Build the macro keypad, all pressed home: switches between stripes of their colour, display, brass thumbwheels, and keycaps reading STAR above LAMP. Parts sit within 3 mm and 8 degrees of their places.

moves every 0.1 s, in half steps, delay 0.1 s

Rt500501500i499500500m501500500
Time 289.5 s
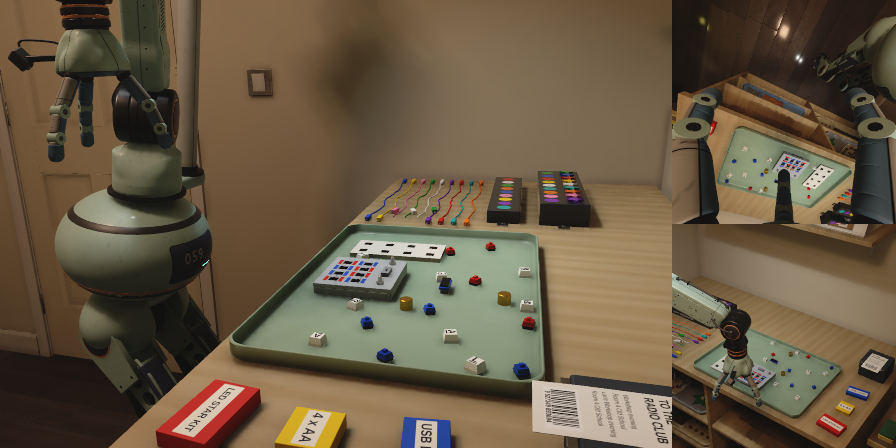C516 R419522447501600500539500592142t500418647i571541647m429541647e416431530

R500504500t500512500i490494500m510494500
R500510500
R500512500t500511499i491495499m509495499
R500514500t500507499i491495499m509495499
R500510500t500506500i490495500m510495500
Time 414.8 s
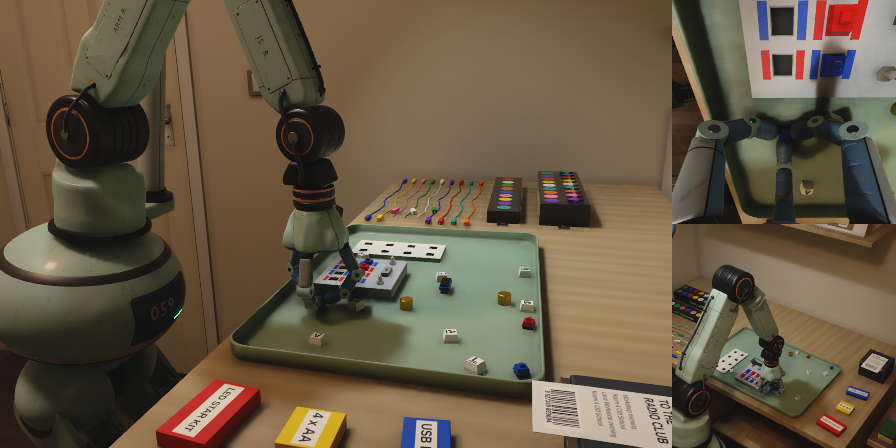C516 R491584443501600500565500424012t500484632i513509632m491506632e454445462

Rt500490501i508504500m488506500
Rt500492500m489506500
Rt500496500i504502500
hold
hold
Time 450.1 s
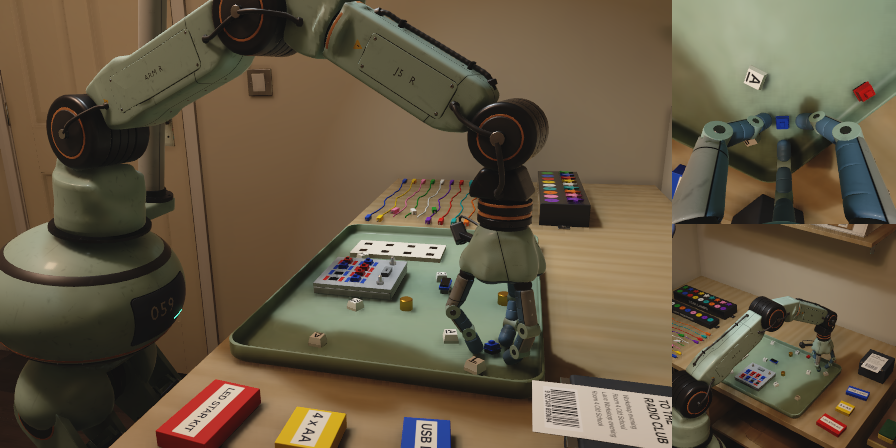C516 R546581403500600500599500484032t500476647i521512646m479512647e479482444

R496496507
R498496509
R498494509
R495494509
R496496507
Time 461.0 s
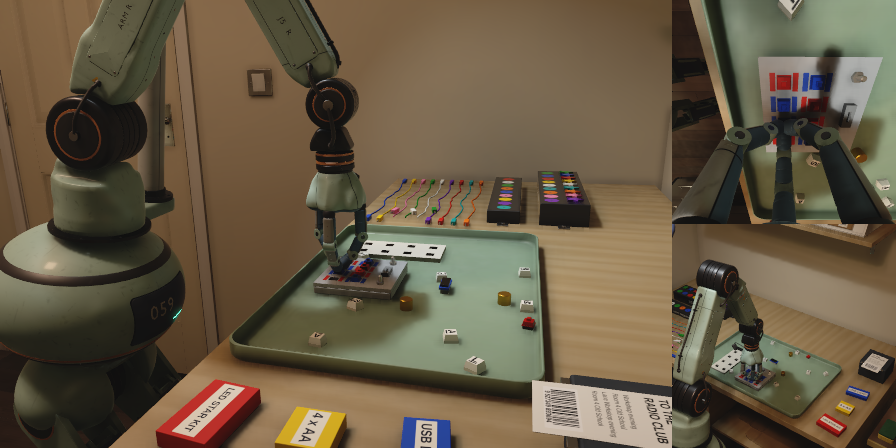C516 R499575466500600501566500425000t500493646i506503646m494504647e452441474

R498500499
R498488499
R500482500500502500500
R504482498500504500500
R519488487500516500500t500502498i497499497m504498496
R538494472500530500500t500493500i505503499m496503499
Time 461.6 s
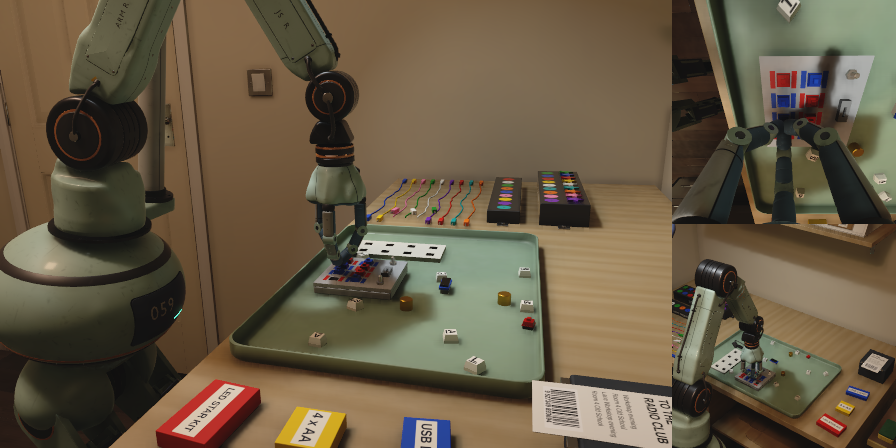C516 R499572466500600501565501424000t500493647i506503647m494503647e449439474

R564498454500548500500t500488500i510506500m490506500
R582500441500564500500i510506500m490506500
R594500429500574500500
R600500425497580500500m496502500
R603500424497582500500t500499500
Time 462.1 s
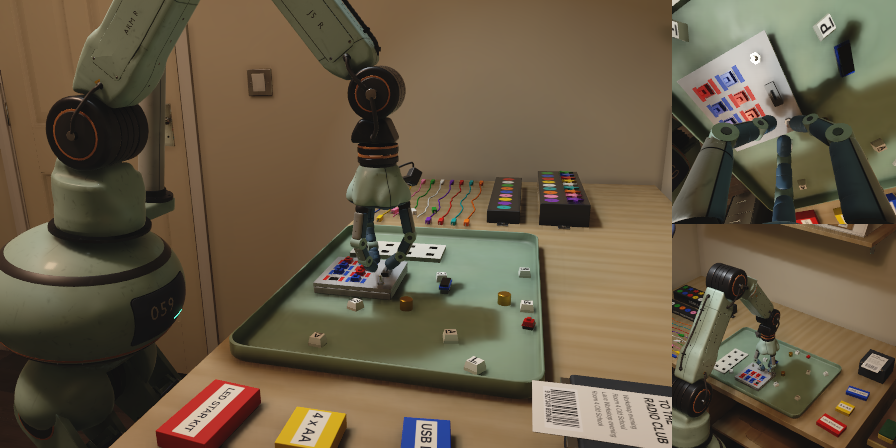C516 R518571452500600501521501402020t500481647i516509646m485509646e459447468

R603500424498582499500
R602502426498582499500
R602504426498582499500
R593514434498574499500
R577522444498562499500
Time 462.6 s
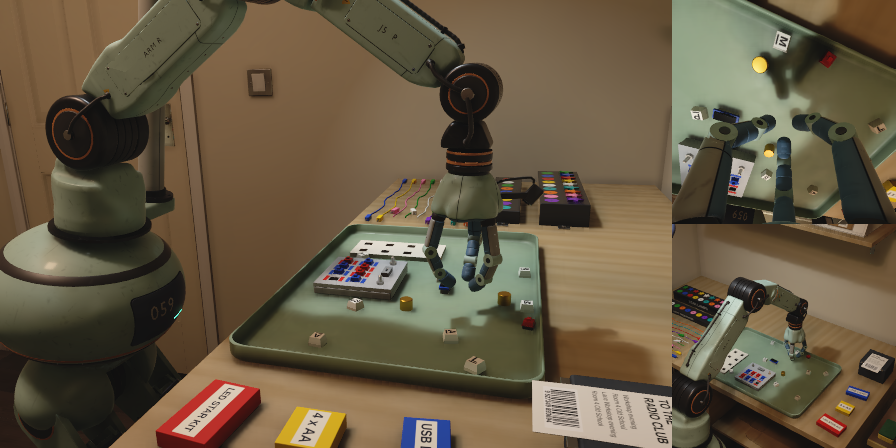C516 R546572431499600501445500416023t500480647i517509646m483510646e476467458

R556522460498544499500
R535520477497526497500
R516512490497512497500
hold
hold
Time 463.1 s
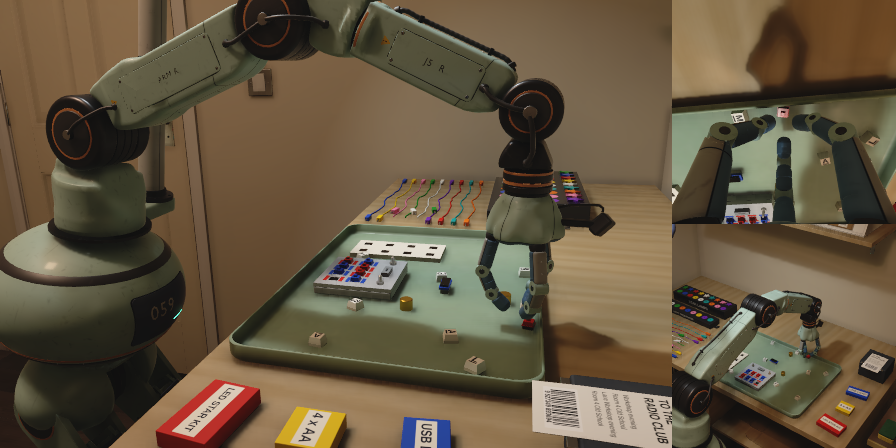C516 R559577421499600500419500442023t500480647i517509646m483510646e484484453

hold
hold
R502508501501500498500t500499500i501501500m499501500
R502516501501502498500
R500520500
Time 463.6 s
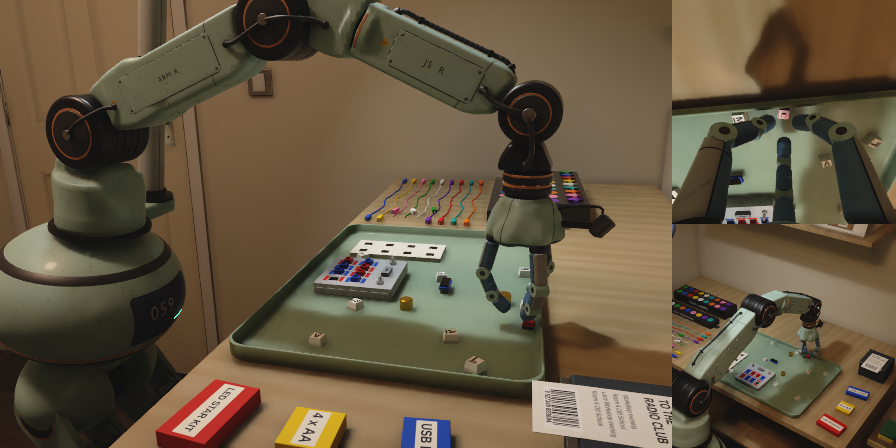C516 R559578422500600501419501442024t500480647i518510646m483510646e484484453

R500520500
R500516500
R500510500t500505500i496498500m504497500
Ri491495500
Rt500505500
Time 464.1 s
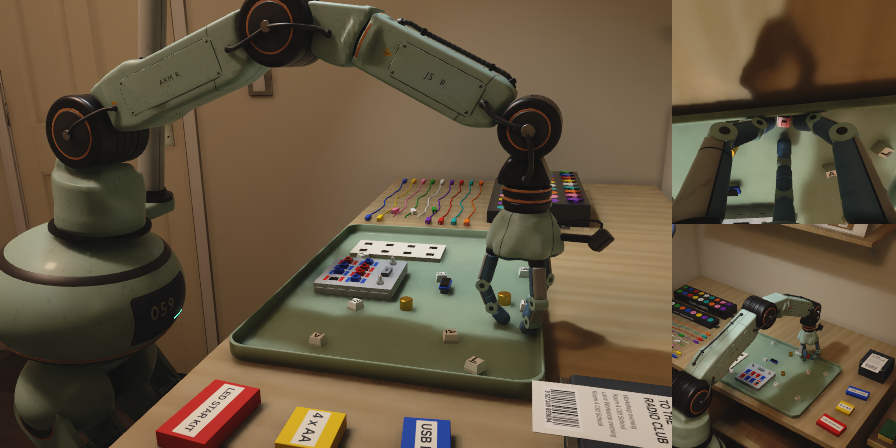C516 R559582422500600501418501442022t500482647i517510646m484510647e485486453

Rt500505500i496498500m504498500
Rt500500499i501500500m504498500
Rt500501499i498498499m501500500
Rt500504498i493495497m504498498
Rt500507497i490494495m505497496
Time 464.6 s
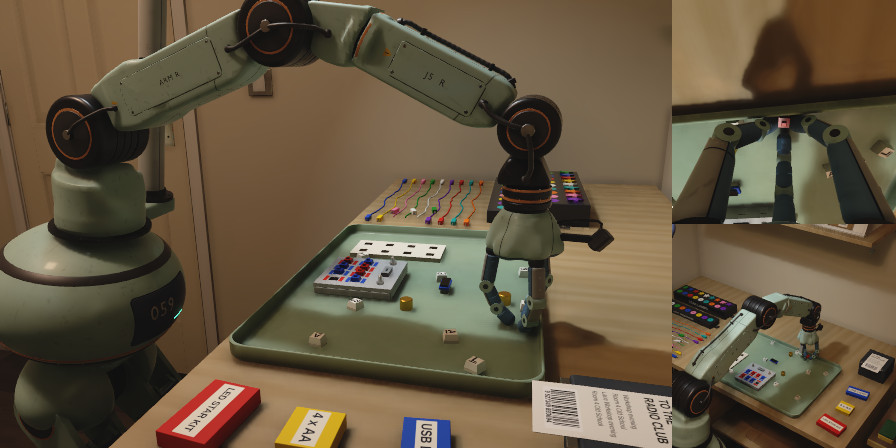C516 R559582422500600501418501442014t500484646i513508647m488507647e485486453

Rt500506498i492495496
Rt500506498m503498498
Ri496493497
R500494500
R500484500
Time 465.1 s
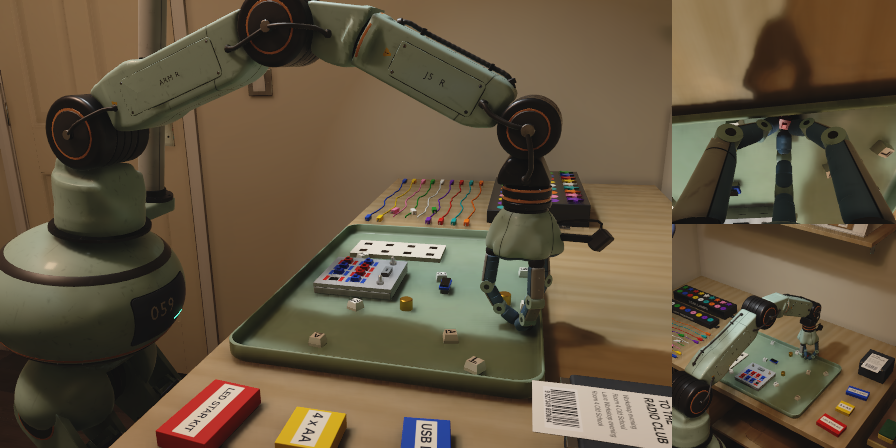C516 R559582422500600501418501442007t500485646i509508646m493504643e485486453

R500462500
R495444503500496500500
R478450511500484500500
R461466522500470500500i497492497
R437482536500452500500
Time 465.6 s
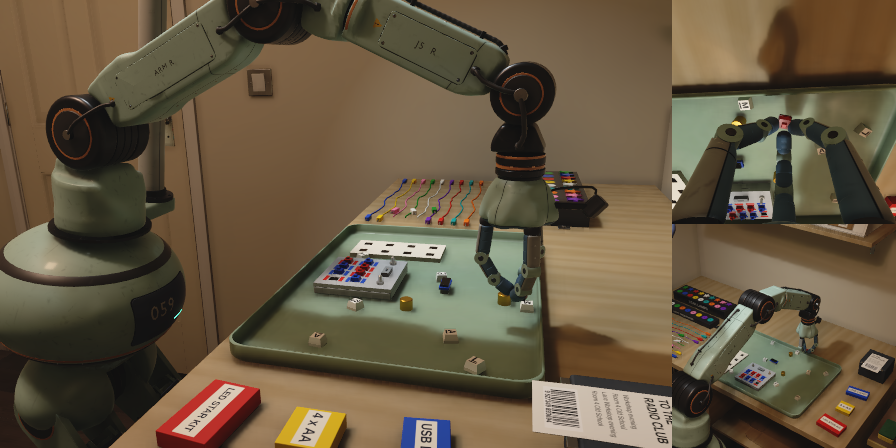C516 R556571423501600500424501436007t500485647i509508646m493504643e482478454

R415494550500436500500
R401500558499424502500
R395500559500420503500
R391500561502416501500
R391500561502416501500
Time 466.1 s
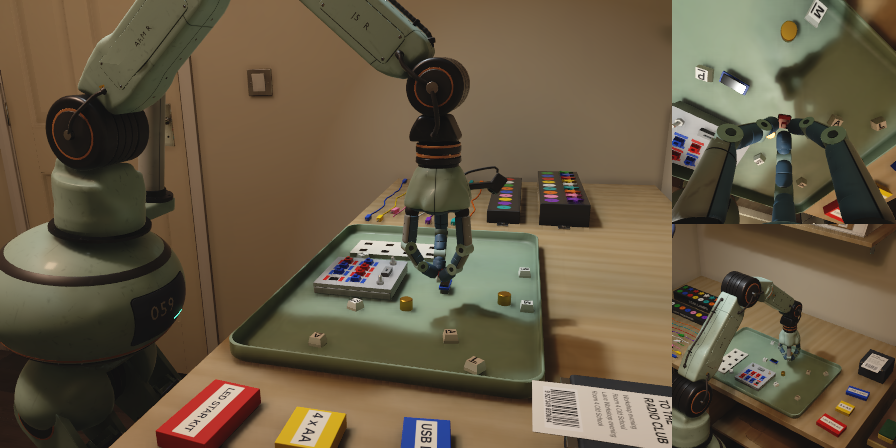C516 R531569438501600500479500402007t500485647i510508646m493504643e468456462

R391500563500418503500
R395502562500420503500
R404508554500428503500
R418514547502436501500
R442516533502454501500
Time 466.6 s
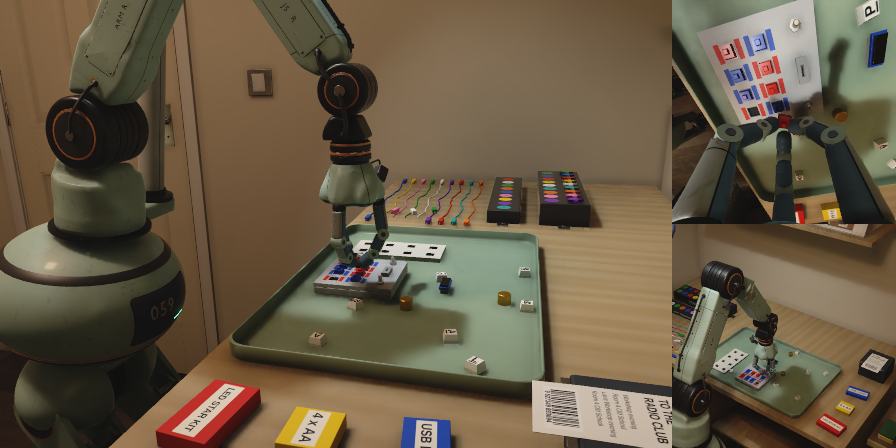C516 R503570454501600500551499414007t500485647i510508646m493504643e451441470

R465512521500474503500
R485506509500488503500
R496502502
Ri497492497
hold
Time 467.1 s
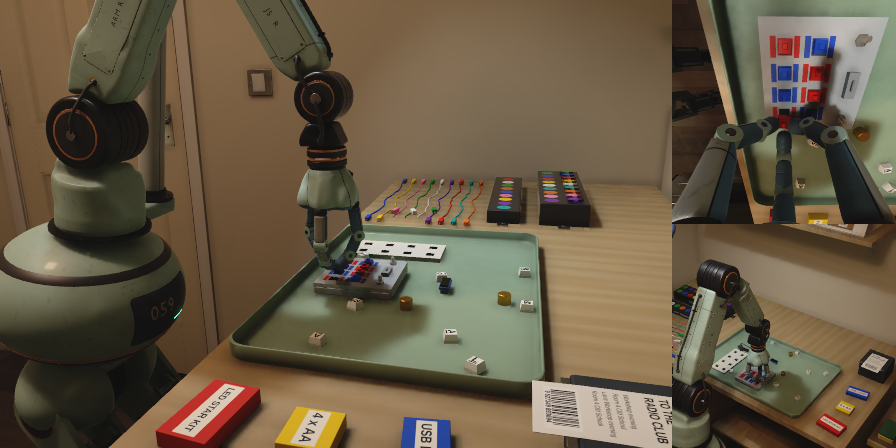C516 R496573458500600500566500425007t500485647i510508646m493504643e448439472

hold
R501512498500498500500
R503522497
R503520497
R501510498
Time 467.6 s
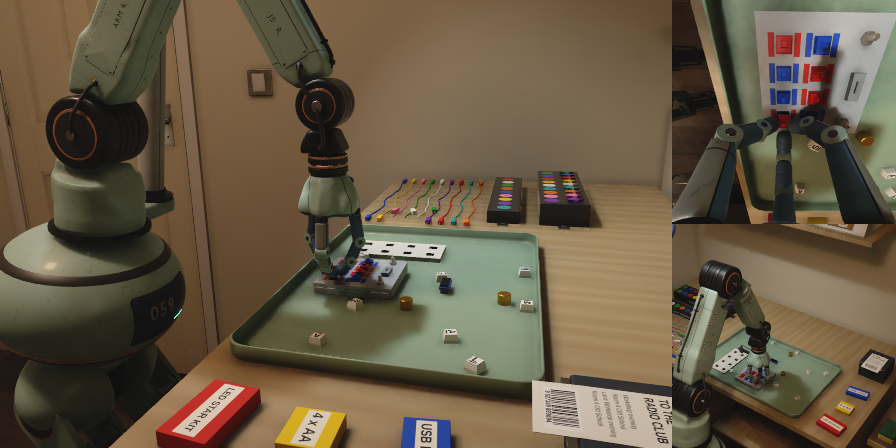C516 R497576458500600500566500425007t500485647i511507647m493504643e450440471

hold
R499502502
hold
hold
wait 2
R500502500500498500500t500505498i497495498
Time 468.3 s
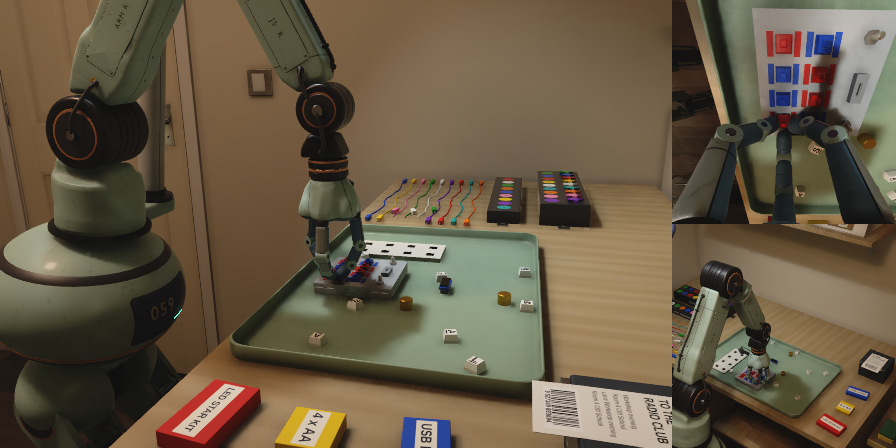C516 R497576458500600500566500425007t500485647i511507647m493504643e451441471

Rt500502499i499498499
Rt500499500i501500500m499501500
Rt500496500i503501500m497502500
Rt500495500i504502500m495503501
Rt500493500i508504500m492505502
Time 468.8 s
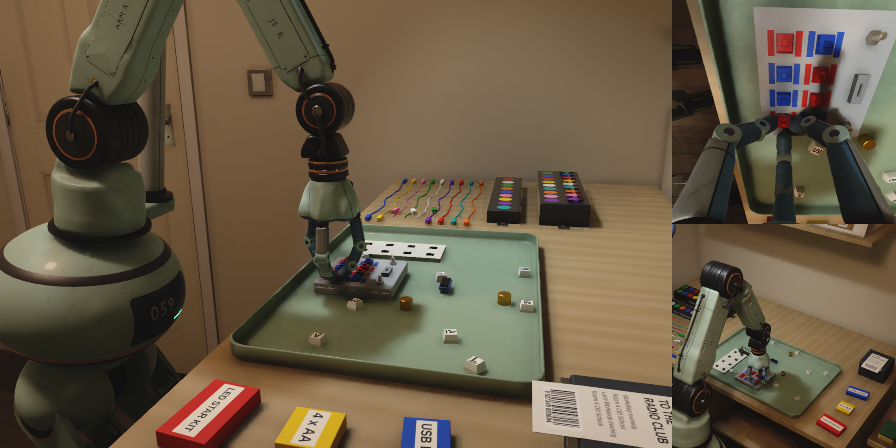C516 R497577458500600500567500426011t500483647i512508647m492505643e451441471

Rt500495500i507503500m492505503
Rt500498500i505502500m493504502
Ri502500500m495503502
hold
hold
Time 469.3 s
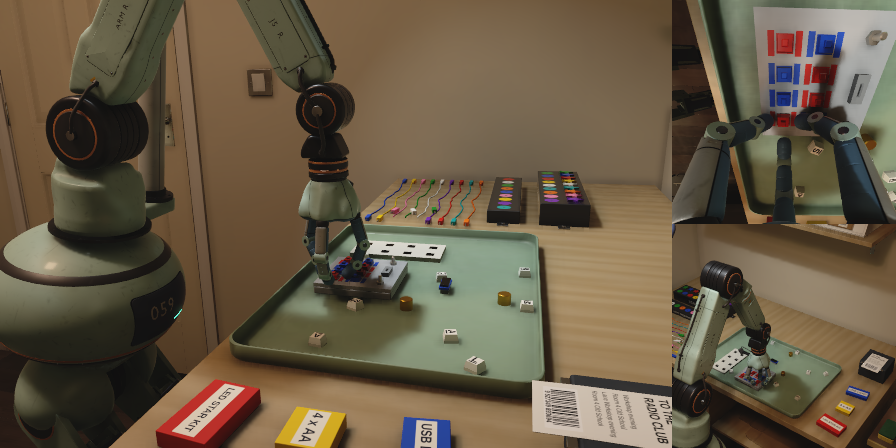C516 R497577458500600500567500426027t500478647i519511647m482511646e451441471

hold
R500488503t500503499i497498499m503498499
R501478508t500506498i492496497m507496497
R501482511t500505500i496498500m504497500
R501492511t500504501i497499501
Rt500503501i499499502m501499502
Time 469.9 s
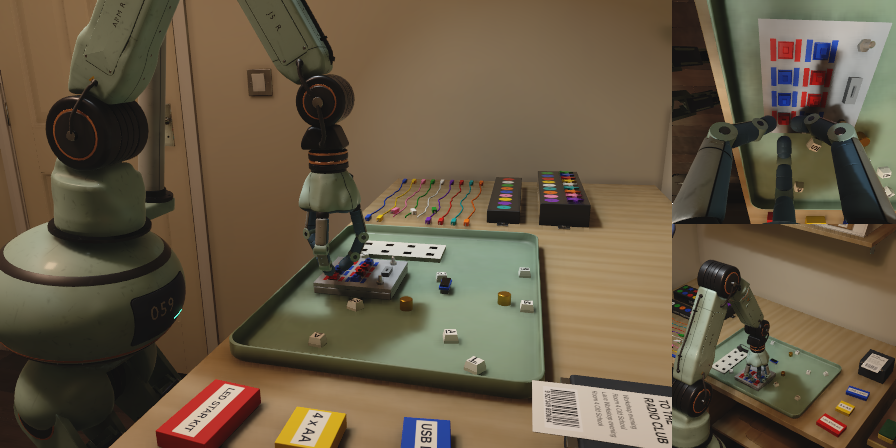C516 R497574459500600500567500426017t500482646i514508645m486508645e449439472

R502500501t500501500i499499500m501500500
Rt500505498i494496497m506497497
Rt500505500i495497500m504498500
hold
Rt500503501i498499501
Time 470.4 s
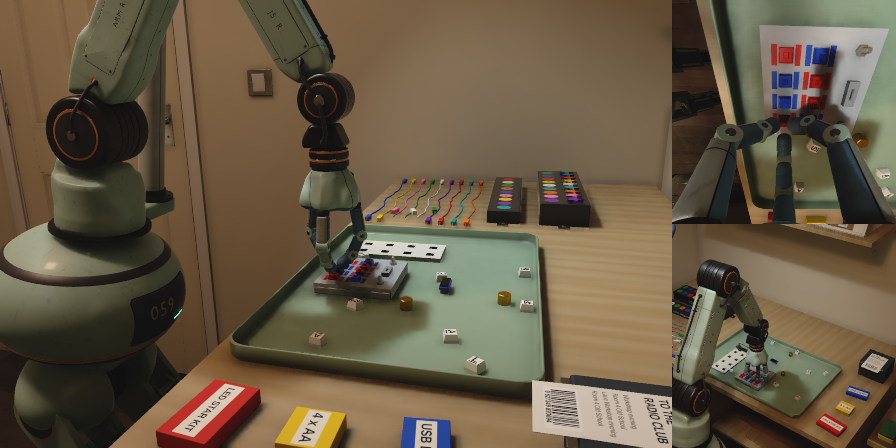C516 R497573460500600500567500426008t500488646i511506645m490506645e449439472

Rt500504500i496498500m503498500
Rt500505500i495497500m504497500
Rt500505500m504497500
Rt500504500i496498500m504497500
Rt500504498i495497497m504498498
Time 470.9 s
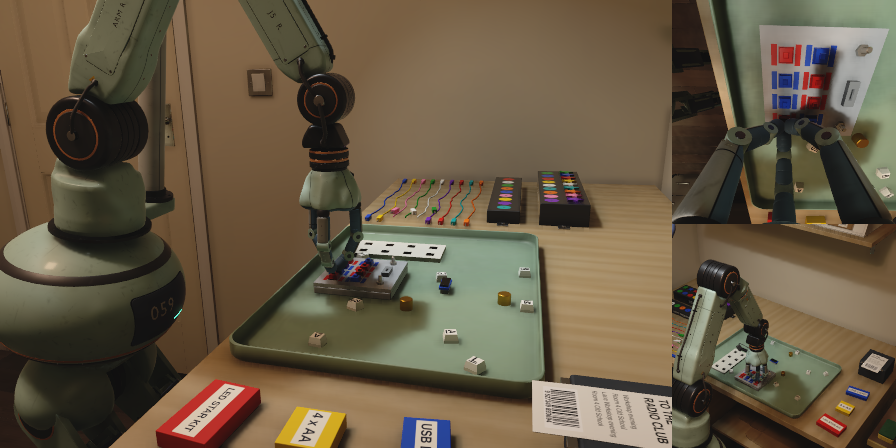C516 R497573460500600500567500426000t500492647i507504648m492504647e449439472

R500504500t500506497i493496496m506496496
R500508500m506496496
R500512500
R500512500
R500512500t500507496i491495495m509495495
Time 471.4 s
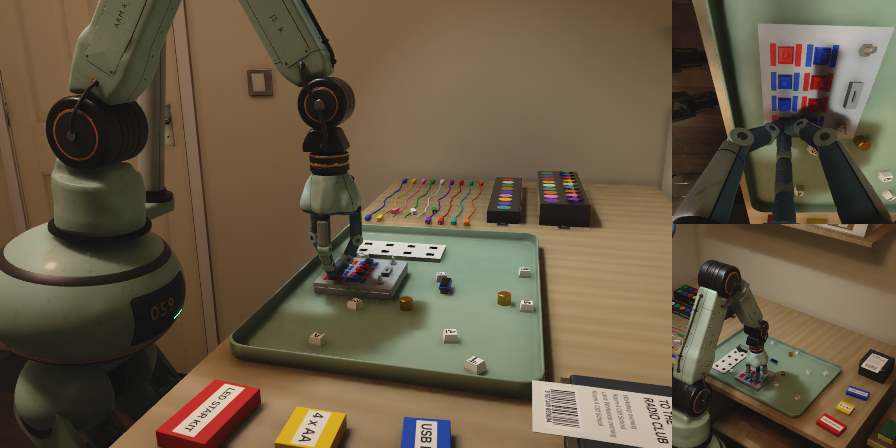C516 R497575460500600500567500426000t500494647i506503647m493504647e450440472

R500514500
Rt500507497
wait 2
R500502500
R498490499
R498484499504502498500i491494495
